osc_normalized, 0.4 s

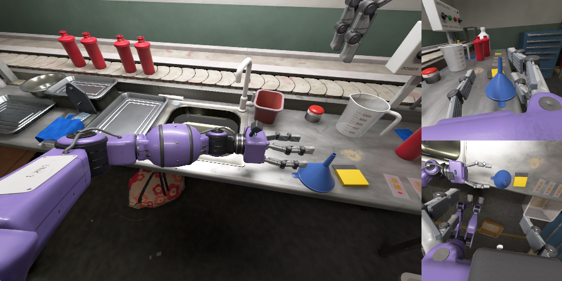R 546 -218 532, 0 0 -100, 0 -100 0, 128. L 580 -183 256, 11 -99 0, -98 -11 15, 76. Camera 194 15 647, 68 13 -73, 18 -98 0

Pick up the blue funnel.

[0.000, -0.001, 0.000, 0.000, 0.000, 0.000, -1.00, -0.075, -0.369, -0.099, -0.004, 0.001, 0.068, -0.04]
